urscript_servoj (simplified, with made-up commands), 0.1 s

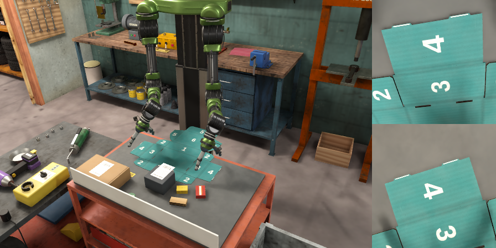R joints -31 13 87 -39 -84 -140, 524 -63 902, -11 -29 -95, -96 29 2, 126, tips 0 -88 137, 12 87 138, -12 87 138. L joints 25 12 90 28 -74 135, 563 396 901, -1 0 -100, 95 -33 -1, 126, tips 0 89 137, 12 -88 138, -12 -88 138. Torso joints 706. Base. Camera 1819 942 1968, -76 -40 -52, -45 89 -4
right: servoj([-0.5447, 0.2337, 1.5205, -0.6785, -1.4693, -2.4458])
right: rq_move(0)
right: set_thumb([0.000, -0.088, 0.137])
right: set_index([0.012, 0.087, 0.138])
right: set_middle([-0.012, 0.087, 0.138])
left: servoj([0.4417, 0.2161, 1.5703, 0.4838, -1.2859, 2.3494])
left: rq_move(0)
left: set_thumb([0.000, 0.089, 0.137])
left: set_index([0.012, -0.088, 0.138])
left: set_middle([-0.012, -0.088, 0.138])
set_torso([0.706])
set_base([0.000, 0.000, 0.0000])

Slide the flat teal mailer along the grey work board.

right: servoj([-0.5441, 0.2337, 1.4980, -0.6799, -1.4514, -2.4320])
right: set_thumb([0.000, -0.089, 0.137])
left: servoj([0.4426, 0.2152, 1.5481, 0.4866, -1.2662, 2.3387])
set_base([0.000, 0.000, -0.0003])
